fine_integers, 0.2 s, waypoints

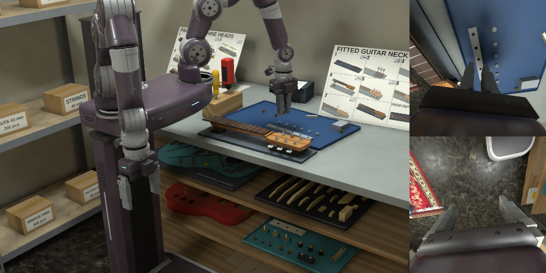R 301 -337 86, 0 0 -100, 0 100 0, 94. L 278 426 94, 1 0 -100, 50 87 1, 20. Base. Camera 1238 -1153 767, -60 70 -39, 77 64 -5
30061,-33747,8646,0,-31396,-33,9400,27752,42566,9409,8023,30271,66,1984,0,0,0

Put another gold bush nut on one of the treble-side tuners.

30059,-33747,8652,1,-31389,-5,9400,23535,47097,9390,2047,31348,176,1984,15,-1,0
